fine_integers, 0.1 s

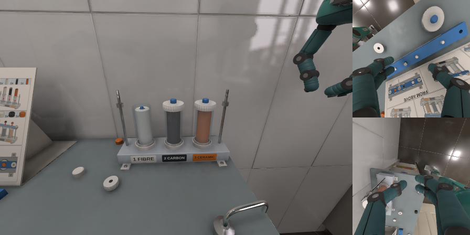R 401 -262 1043, 0 -1 -100, -98 -21 0, 16, tips 0 -17 145, 12 16 147, -12 16 147. L 382 525 902, 0 0 -100, 57 82 0, 72, tips 0 45 145, 12 -44 146, -12 -44 146. Base. Camera 201 -4 1075, 92 -4 -39, -5 -100 0
40143,-26199,104308,24468,-19668,91,1624,0,-1750,14523,1151,1595,14707,-1152,1573,14656,38160,52483,90197,9355,29986,-13,7173,0,4506,14515,1152,-4395,14617,-1152,-4359,14647,0,0,0

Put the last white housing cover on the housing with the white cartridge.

40120,-26199,104324,24466,-19668,92,1593,0,-1745,14551,1151,1578,14708,-1152,1510,14641,37799,53301,89897,9356,29986,-14,7232,0,4536,14516,1151,-4430,14618,-1152,-4430,14645,4,26,0
